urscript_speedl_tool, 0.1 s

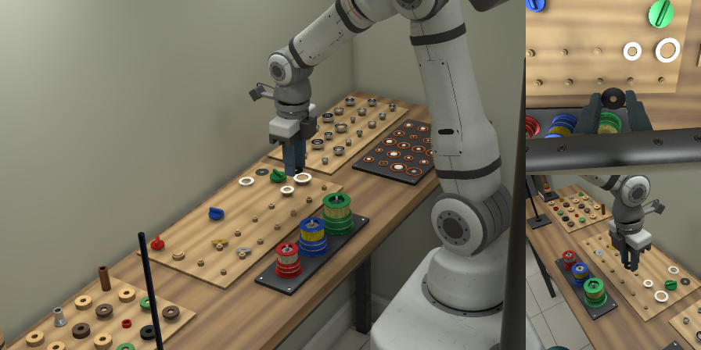R 5 883 1558, -1 100 1, 53 0 85, 30. Camera 994, -3 50 87, 100 7 0

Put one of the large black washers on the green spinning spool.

speedl(in_tool([-0.216, -0.052, -0.027, 0.00, 0.00, 0.00]), a=5)
rq_move(190)
